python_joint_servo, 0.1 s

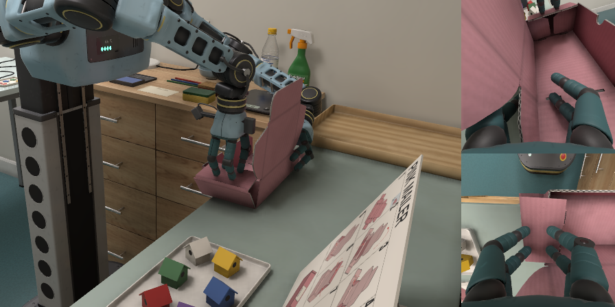R joints 109 17 -124 94 109 -61 -27, 464 -54 887, 1 1 -100, -6 100 1, 24, tips 19 -19 131, 19 21 132, -19 21 132, -19 -19 131. L joints 36 48 -49 76 122 -63 -16, 508 166 836, 10 -87 -49, -97 3 -25, 38, tips 19 27 131, 19 -27 131, -19 -27 131, -19 26 131. Torso joints 682. Base. Camera 903 -867 1313, -44 81 -39, 87 49 5
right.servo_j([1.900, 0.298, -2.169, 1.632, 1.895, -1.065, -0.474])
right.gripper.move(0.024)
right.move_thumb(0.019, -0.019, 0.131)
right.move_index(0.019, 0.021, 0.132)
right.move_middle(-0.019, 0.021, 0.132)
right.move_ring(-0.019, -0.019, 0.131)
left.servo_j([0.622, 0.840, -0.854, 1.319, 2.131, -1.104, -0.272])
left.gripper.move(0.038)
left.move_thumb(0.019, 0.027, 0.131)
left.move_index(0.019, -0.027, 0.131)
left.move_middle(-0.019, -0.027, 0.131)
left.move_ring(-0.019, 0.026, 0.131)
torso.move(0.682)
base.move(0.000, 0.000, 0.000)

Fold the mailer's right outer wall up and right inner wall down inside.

right.servo_j([1.940, 0.360, -2.147, 1.675, 1.911, -1.091, -0.496])
right.gripper.move(0.029)
right.move_thumb(0.019, -0.020, 0.131)
right.move_index(0.019, 0.026, 0.133)
right.move_middle(-0.019, 0.025, 0.134)
right.move_ring(-0.019, -0.020, 0.131)
left.servo_j([0.610, 0.832, -0.856, 1.307, 2.126, -1.093, -0.295])
left.gripper.move(0.023)
left.move_thumb(0.018, 0.028, 0.131)
left.move_index(0.019, -0.021, 0.129)
left.move_middle(-0.019, -0.026, 0.131)
left.move_ring(-0.019, 0.045, 0.134)
torso.move(0.681)
